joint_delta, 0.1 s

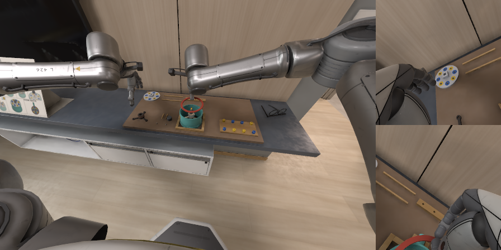R joints 104 33 -92 104 65 -73 100, 665 73 135, 0 2 -100, 100 0 0, 0, tips 18 44 123, 19 61 124, 7 48 69, -11 46 61. L joints 77 84 -68 132 63 -80 85, 595 320 169, 0 0 -100, -96 -27 0, 104, tips 7 22 127, 25 -124 128, 6 -125 128, -11 -125 124. Torso joints 540. Base. Head 9 45. Camera 135 15 481, 69 11 -71, 15 -99 0

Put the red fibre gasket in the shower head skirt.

R476502502503481523510501t500506498i500495498m500500500r500500501 Lt500501500i500499500r500501500 B500500500
